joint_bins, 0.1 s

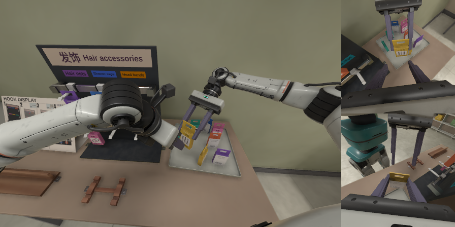R joints 90 55 -92 83 -40 89 89, 425 -186 242, -37 66 -65, 88 48 -1, 57. L joints 83 12 -73 113 -111 83 41, 400 -111 253, 28 -43 -86, -84 -55 0, 74. Torso joints 356. Base. Head -18 38. Camera 153 -26 578, 75 -24 -62, -31 -95 0

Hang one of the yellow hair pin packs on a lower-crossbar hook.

128 121 129 125 128 129 128 104 128 128 128 128 128 128 128 147 128 128 128 128 128 128
